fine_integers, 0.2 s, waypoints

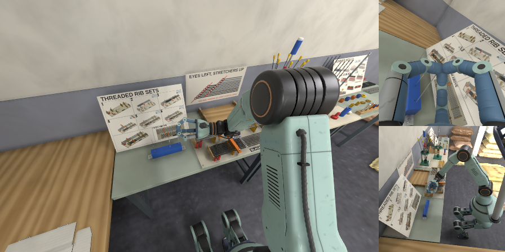R 485 117 161, 29 96 -4, 95 -29 8, 0, tips 0 -7 134, 7 4 134, -7 4 134. Base. Head -18 45. Camera 86 185 586, 67 -22 -71, -31 -95 0
48488,11735,16106,-14249,-11470,-14627,0,0,-701,13377,679,419,13435,-665,409,13431,0,0,0,-3141,7851

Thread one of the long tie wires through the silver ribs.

45800,10733,16456,-13243,-14159,-14371,32,0,-304,13072,-21,17,12930,-122,44,13004,1,5,0,-3128,7851
